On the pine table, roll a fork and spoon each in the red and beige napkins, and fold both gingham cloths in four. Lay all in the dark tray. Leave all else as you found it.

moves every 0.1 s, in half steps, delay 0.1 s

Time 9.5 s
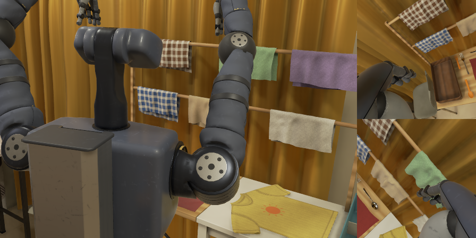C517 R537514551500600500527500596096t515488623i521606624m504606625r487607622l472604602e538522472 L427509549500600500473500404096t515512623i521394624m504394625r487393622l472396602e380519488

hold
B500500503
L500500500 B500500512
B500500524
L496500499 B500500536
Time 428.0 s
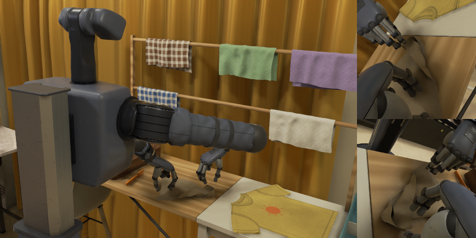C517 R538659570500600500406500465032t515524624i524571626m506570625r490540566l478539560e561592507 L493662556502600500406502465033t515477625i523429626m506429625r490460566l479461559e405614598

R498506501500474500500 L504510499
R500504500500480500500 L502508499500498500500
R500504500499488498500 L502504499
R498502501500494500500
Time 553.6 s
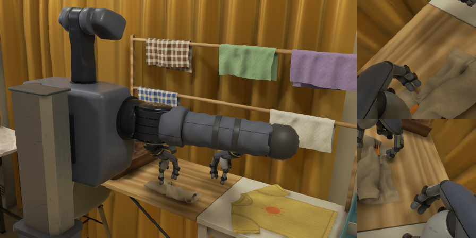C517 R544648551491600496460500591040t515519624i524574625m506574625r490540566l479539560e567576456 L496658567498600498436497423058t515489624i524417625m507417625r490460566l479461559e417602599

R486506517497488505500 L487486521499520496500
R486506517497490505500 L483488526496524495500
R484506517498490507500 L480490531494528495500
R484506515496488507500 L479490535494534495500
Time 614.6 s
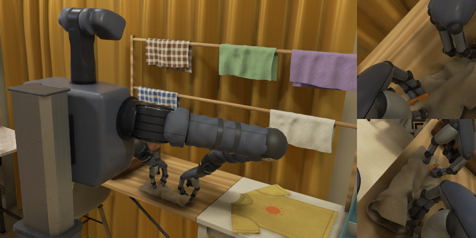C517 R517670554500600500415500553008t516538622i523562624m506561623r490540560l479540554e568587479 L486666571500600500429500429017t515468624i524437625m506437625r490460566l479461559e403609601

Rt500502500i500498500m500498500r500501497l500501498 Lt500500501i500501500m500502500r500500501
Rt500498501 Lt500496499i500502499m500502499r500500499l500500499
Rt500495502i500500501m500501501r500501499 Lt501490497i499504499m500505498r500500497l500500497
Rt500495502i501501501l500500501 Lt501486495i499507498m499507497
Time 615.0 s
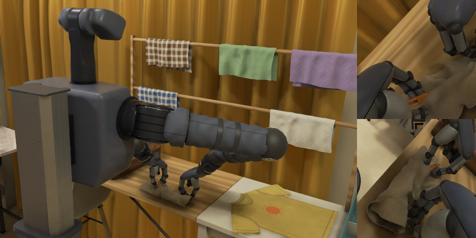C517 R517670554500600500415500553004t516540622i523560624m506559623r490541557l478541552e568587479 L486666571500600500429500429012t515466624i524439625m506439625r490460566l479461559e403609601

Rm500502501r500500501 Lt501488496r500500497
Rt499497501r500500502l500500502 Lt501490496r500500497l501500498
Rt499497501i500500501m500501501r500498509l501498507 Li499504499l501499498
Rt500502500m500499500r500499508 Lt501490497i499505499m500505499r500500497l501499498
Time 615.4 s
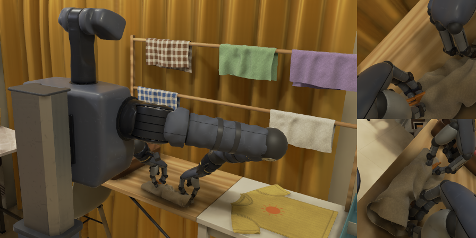C517 R517670554500600500415500553009t516536623i523560624m506560624r490542558l478541553e568587479 L486666571500600500429500429004t516461622i523442624m506441624r490460562l479461556e403609601

Rt500508497i500497499m500496498r500500503l501499503 Lt501490497r500500497l500500498
Rt501513496i499495498m500493497r500500497l501501498 Ll500500498
Rr500500497 Lt501488496i500506498m500506498r500499497l500500498
Rt501509497i499496499m499495499r500500497l501500498 Ll500499498
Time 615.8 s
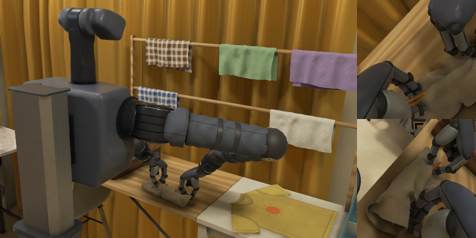C517 R517670554500600500415500553000t516543621i523557624m506557623r490540563l479539557e568587479 L486666571500600500429500429003t515460622i523443625m506442624r490460559l479460553e403609601

Rr500500497l500500498 Lm500506497
Ri500496499l500500498 Li499506498r499499499l500499499
Rt501508498m500496499r500500497l500500498 Lr499499499l500499499
Rt501508497r500501497l500501498
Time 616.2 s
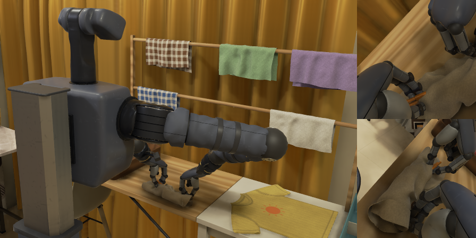C517 R517670554500600500415500553000t516544621i523557624m505555623r490540560l479540554e568587479 L486666571500600500429500429003t516460623i524443625m506442624r490459557l478459552e403609601

Ri499495499l500501498
Rt501509497m500496498 Lr500498499
Rr499501499l500501499
Ri499494498m500496498l500501499
Rm500495498r500501499
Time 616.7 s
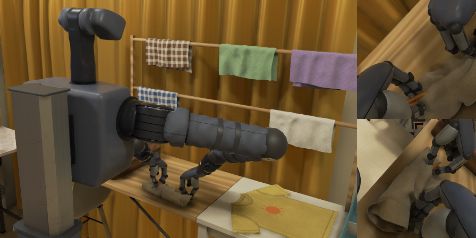C517 R517670554500600500415500553000t516544622i523557624m506554624r490542557l478541552e568587479 L486666571500600500429500429002t516460623i524443624m506442624r490457556l478458551e403609601

Rr500501499
hold
Rt501510496
hold
Rr500501500
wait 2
L499500502
L495500506
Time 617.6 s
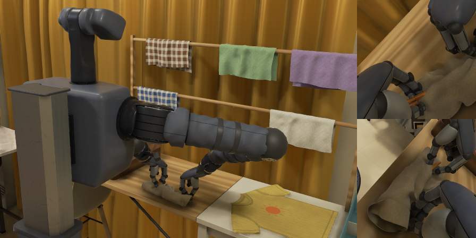C517 R517670554500600500415500553000t516544622i523557624m506554624r490543556l478542551e568587479 L486666571500600500429500429002t516460623i524443625m506442624r490457556l478458551e403609601

L492498509
L491496511
L487496512
L486496515
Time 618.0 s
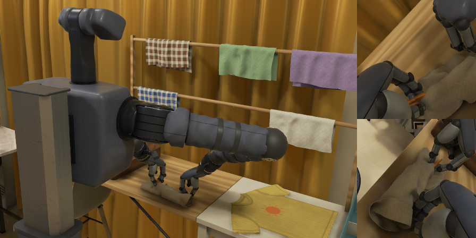C517 R517670554500600500415500553000t516544622i523557624m506554624r490543556l478542551e568587479 L484666573500600500429500429002t516460623i524443624m506443624r490457556l478458551e400609601

L486494517
L486494515
L485496513
L489496512
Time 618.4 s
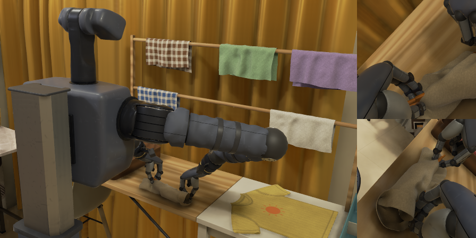C517 R517670554500600500415500553000t516544622i523557624m506554624r490543556l478542551e568587479 L481664576500600500429500429002t516460623i524443624m506443623r490457556l478458551e396607603

L492498509
L493498506
hold
hold
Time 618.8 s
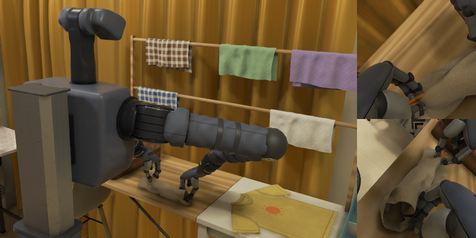C517 R517670554500600500415500553000t516544622i523557624m506554624r490543556l478542551e568587479 L479664578500600500429500429002t516460623i524443624m506443623r490457556l478458551e393606603

hold
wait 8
L498500501
L495500504500498500500
L490500507e494492502
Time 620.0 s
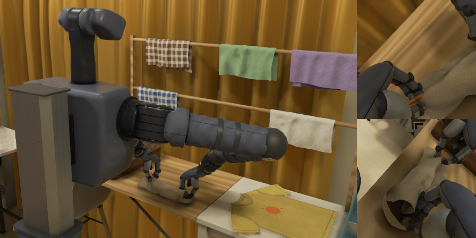C517 R517670554500600500415500553000t516544622i523557624m506554624r490543556l478542551e568587479 L479664578500600500429500429002t516460623i524443624m506443623r490457556l478458551e393606603

L486498510500498500500
L483496512500496500500
L483496513
L481498514500498500500
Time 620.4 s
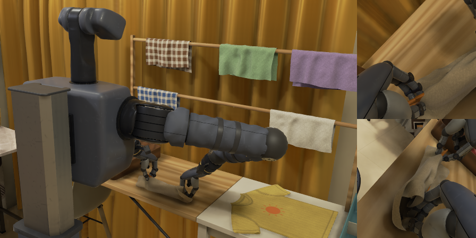C517 R517670554500600500415500553000t516544622i523557624m506554624r490543556l478542551e568587479 L475663580500600500431500427002t516460623i524443624m506443623r490457556l478458551e390605604

L481498514500496500500
L483498512
L486498510500498500500
L488498508
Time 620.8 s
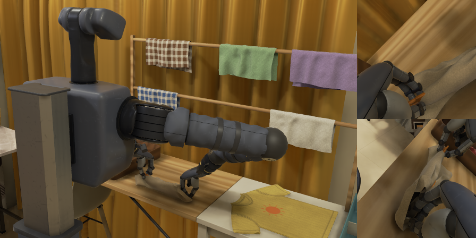C517 R517670554500600500415500553000t516544622i523557624m506554624r490543556l478542551e568587479 L472663583500600500433500426002t516460623i524443624m506444623r490457556l478458551e385604604

L491498505
L497500503
L501500502501498502500
hold
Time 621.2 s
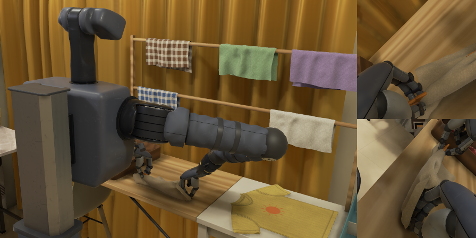C517 R517670554500600500415500553000t516544622i523557624m506554624r490543556l478542551e568587479 L470663584500600500433500426002t516460623i524443624m506444623r490457556l478458551e383604605

L500500500500500500500
hold
hold
hold
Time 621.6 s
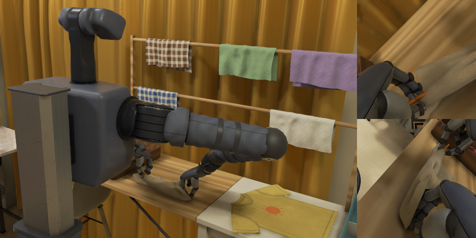C517 R517670554500600500415500553000t516544622i523557624m506554624r490543556l478542551e568587479 L470663584500600500433500425002t516460623i524443624m506444623r490457556l478458551e383604605

hold
Lt500490496m500504499
L497500503t500493498i499504499m500502500
L495500506t500495498i499503499
L493500506500498500500t500496499i499502500m500501500
L490500507t500497499r500500501
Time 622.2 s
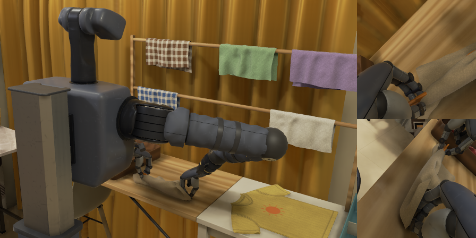C517 R517670554500600500415500553000t516544622i523557624m506554624r490543556l478542551e568587479 L470663584500600500433500425002t516461623i523443625m506444624r490457556l478458551e382603605

L488500508500498500500l500500501
L488500508500498500500t499498499i500502499r500501502e488492502
L486500510500498500500t499498500m500501500l501501502e486490502
L486500510500498500500r500501502
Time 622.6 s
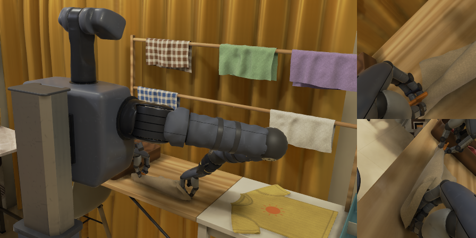C517 R517670554500600500415500553000t516544622i523557624m506554624r490543556l478542551e568587479 L467663586500600500435500424003t516461623i523443625m506443624r490457557l478458552e380603605

L486500508500496500500t499498500
L486500508l500500501
L488500510500498500500i500502500r500500501
L490500509
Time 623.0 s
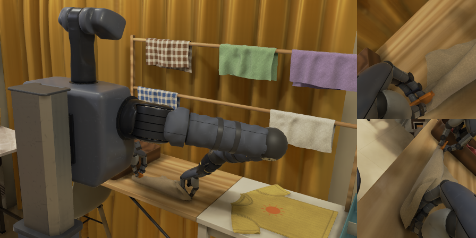C517 R517670554500600500415500553000t516544622i523557624m506554624r490543556l478542551e568587480 L464663588500600500436500423004t516462624i523443625m507444624r490458559l479459553e376602605

L492500507500498500500l501501501
L493500504r500501501
hold
hold
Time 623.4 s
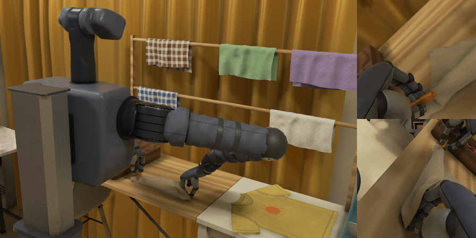C517 R517670554500600500415500553000t516544622i523557624m506554624r490543556l478542551e568587480 L462663589500600500437500422004t516462624i524443625m507444624r490458560l479460554e374601604

hold
hold
L499500502
L497500503t501493498i499504499m500502499
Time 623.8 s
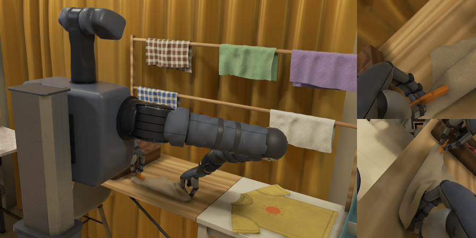C517 R517670554500600500415500553000t516544622i523557624m506554624r490543556l478542551e568587480 L462663589500600500437500422003t515462624i524443625m507444624r490459560l479460555e374601604

L495502504t501489496i499506498m499505498r500499499l500499499
L493502504t501488496i499507498r500499498l500499498
L495502504t501488496m499506498r500499497
L497500503m500505498l500499498
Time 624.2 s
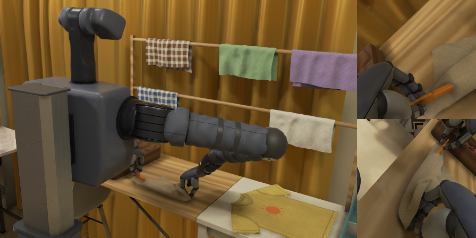C517 R517670554500600500415500553000t516544622i523557624m506554624r490543556l478542551e568587480 L461663590500600500437500422001t515460623i524444625m506444624r490458559l479459554e372601604

Li498507497r500499498l500499498
hold
L500500500
hold
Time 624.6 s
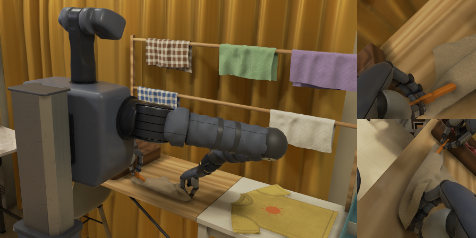C517 R517670554500600500415500553000t516544622i523557624m506554624r490543556l478542551e568587479 L460663590500600500437500422001t515460624i523444625m506445624r490457557l478458551e371601604

hold
R503504497
R505504496 L498502501
R509504495
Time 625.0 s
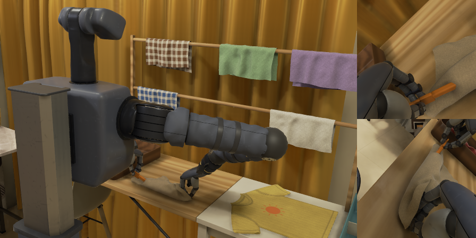C517 R517670554500600500415500553000t516544622i523557624m506554624r490543556l478542551e568587479 L460663590500600500437500422001t515460624i523444625m506445624r490457556l478458551e371601604

R513502494 L498502501
R514502492 L497502503500498500500
R516500491i499493498 L495502504
R519500488 L495502504
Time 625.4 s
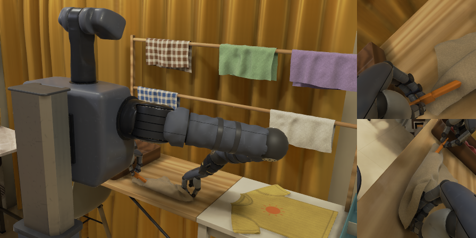C517 R519670553500600500415500553000t516545622i523557624m506554624r490543556l478542551e568586478 L460664591500600500438500422001t515460624i523444625m506445624r490457556l478458551e371601604

R519498488 L494502502
R519498488 L492502502500498500500
R522498489 L492502502
R522496489 L493502504
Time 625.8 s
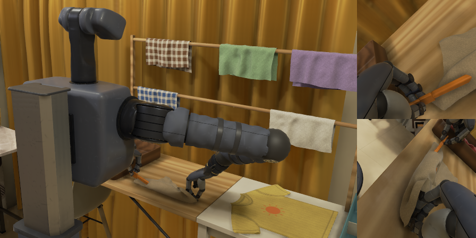C517 R524670550500600500415500553000t516544622i523557625m506553624r490543556l478542551e569586474 L458664591500600500438500421001t515460624i523444625m506445624r490457556l478458551e369601604

R522496489 L495502504500498500500
R520498490 L494504502
R520498490 L494502502
R518498490 L494502502
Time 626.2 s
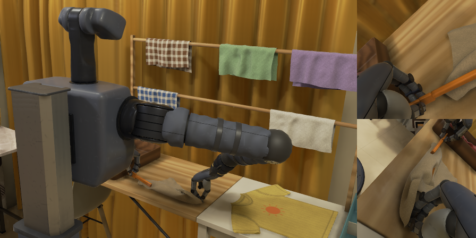C517 R528669548500600500415500553000t516544622i523557625m506553624r490543556l478542551e568585470 L457665592500600500439500420001t515460624i523444625m506445624r490457556l478458551e368601603

R516498491 L495502504
R512498492 L495502504500498500500
R511498495
R509498495 L498500501e501492504
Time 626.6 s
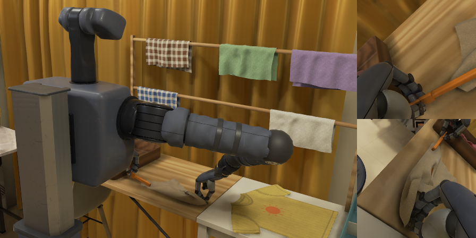C517 R532669546500600500415500553000t516544622i523557625m506553624r490543556l478542551e568584468 L456665593500600500440500420001t515460624i523444625m506445625r490457556l478458551e366601603

R505500496 L498500501e501492504
hold
hold
hold
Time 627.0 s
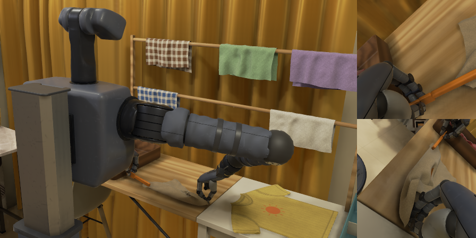C517 R533668545500600500415500553000t516544622i523557625m506553624r490543556l478542551e568584467 L455665593500600500440500420001t515460624i523444625m506444625r490457556l478458551e366600603

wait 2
L496500495500498500500
L493500490500496500500
L491500484500494500500
L488500481500494500500
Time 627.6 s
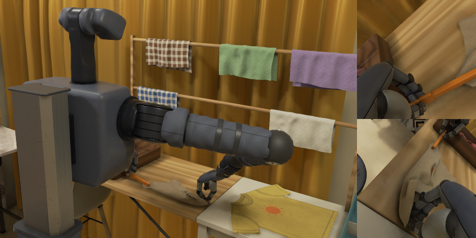C517 R533669546500600500415500553000t516544622i523557625m506553624r490543556l478542551e568584467 L455665592500600500441500419001t515460624i523444625m506445625r490457556l478458551e366601603

L487500477500494500500
L487500477501492502500
L490502480501494502500
L494502487500496500500
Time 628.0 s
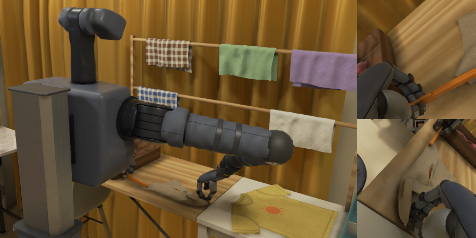C517 R533668545500600500415500553000t516544622i523557625m506553624r490543556l478542551e568584467 L452665587500600500446500416001t515460624i523444625m506445625r490457556l478458551e366603602

L497504490
L498506494
L499510496
L501514498
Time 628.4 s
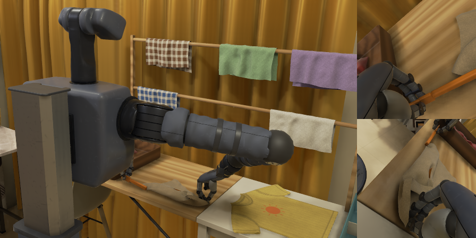C517 R533669546500600500415500553000t516544622i523557625m506553624r490543556l478542551e568584467 L451666585500600500447500415001t515460624i523444625m506444625r490457556l478458551e367605602

L502512499
L500508500t502491497i499505498m500504498
Lt501497499i500502499m500501499
L500506500t500501500i500499500m500499500
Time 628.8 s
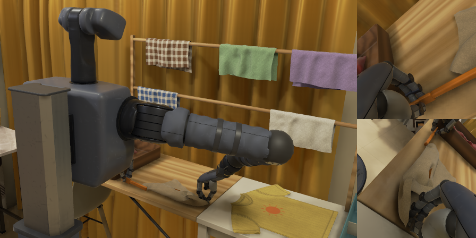C517 R533668545500600500415500553000t516544622i523557625m506553624r490543556l478542551e568584467 L451668585500600501447501415001t515461624i523445625m506444625r490457556l478458551e367606601

Lt500502500i500498500m500498500
Lt500503500i500496500m500497500
Lt500503500m500497500
Li500498500
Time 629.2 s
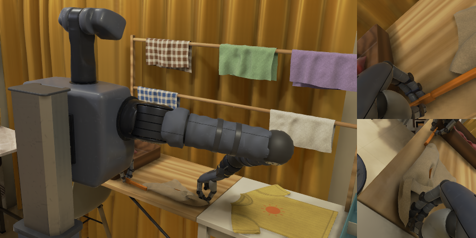C517 R533669545500600500415500553000t516544622i523557625m506553624r490543556l478542551e568584467 L451668585500600501447501415006t515463624i523442625m507442625r490457556l478458551e367606601

hold
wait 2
Lt500504500i500497500m500496500r500501501l500500502
Lt500508500i500493500m500493500r500502504l500501504
Ll500502505
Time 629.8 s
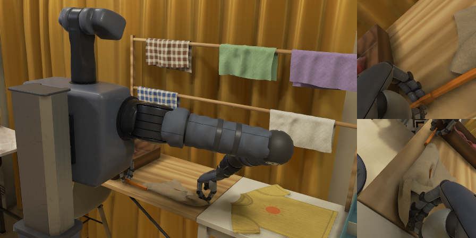C517 R533669545500600500415500553000t516544622i523557625m506553624r490543556l478542551e568584467 L451668585500600501447501415011t515466624i523440625m507439625r490457556l478458551e368606601

Lr500503504l500502508
Lr500501505l500501507
Ll500500507
Lr500499503l500499506
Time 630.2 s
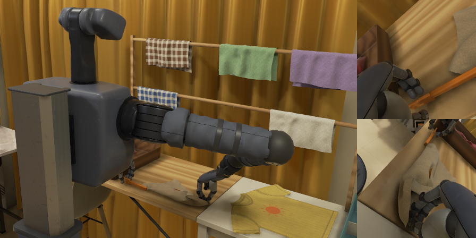C517 R533669545500600500415500553000t516544622i523557625m506553624r490543556l478542551e568584467 L452668584500600501447501415025t515473624i523433625m507433625r490461562l479461558e368606601

Lr500500502l500499505
hold
hold
L500482506498506499500t500504500i501496500m500497500l500500502
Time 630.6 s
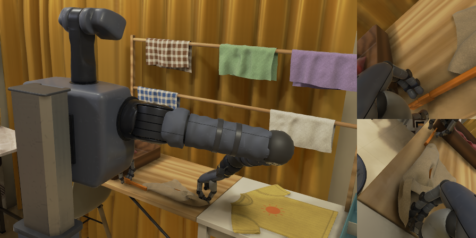C517 R533668545500600500415500553000t516544622i523557625m506553624r490543556l478542551e568584467 L452668584500600501447501415025t515473624i523433625m507433625r491460566l479461563e368606601

L506458507498514499500l499499501e491464513
L514446504498522499500l500499499e494454516
L517448501498526501500l500499497
L519466501500526500500l500500498
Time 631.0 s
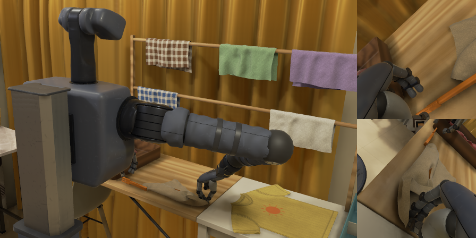C517 R533668546500600500415500553000t516544622i523557625m506553624r490543556l478542551e568584467 L454659585500600500437500422032t515477624i524429625m507430625r491460566l479460563e367600603

L520486502500524500500l500500498
L520496504500524500500
L520498502500524500500l500500499
L521498502499522498500l500501499
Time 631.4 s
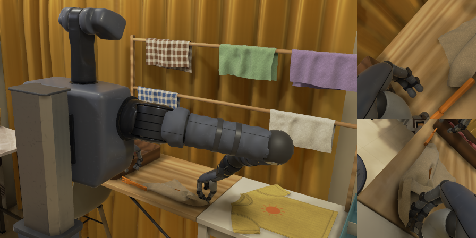C517 R533668546500600500415500553000t516544622i523557625m506553624r490543556l478542551e568584467 L458656586500600501423500436032t515477624i524429625m507430625r491460566l478460561e367596605

L523498501499522498500
L523498501500524500500
L521498502500524500500e511480507
L524500503500524500500
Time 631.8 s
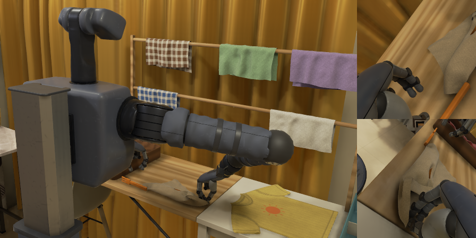C517 R533668545500600500415500553000t516544622i523557625m506553624r490543556l478542551e568584467 L463656586500600500413500451032t515477624i524429625m507430625r491460566l478461560e368593606

L524500503500524500500
L524498503500522500500
L524498503499522498500
L525500501499524498500
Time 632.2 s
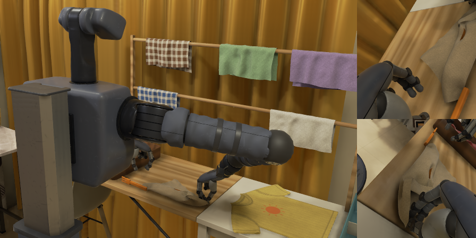C517 R533669545500600500415500553000t516544622i523557625m506553624r490543556l478542551e568584467 L469655587500600501406500467032t515477624i524429625m507430625r491460566l478461560e371590607

L525498501500524500500
L524498503500524500500
L524498503500522500500
L523500501500522500500
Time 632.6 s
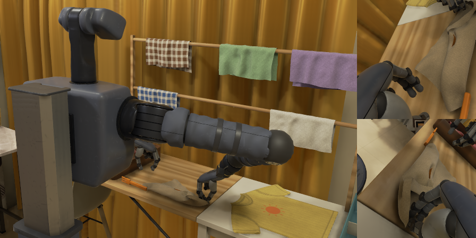C517 R533669545500600500415500553000t516544622i523557625m506553624r490543556l478542551e568584467 L474655587500600501401500485032t515477624i524429625m507430625r491460566l478461560e376586609

L523500501500524500500
L521500502500524500500e529472506
L521500502500524500500e526476505
L521500502498524501500e526482503
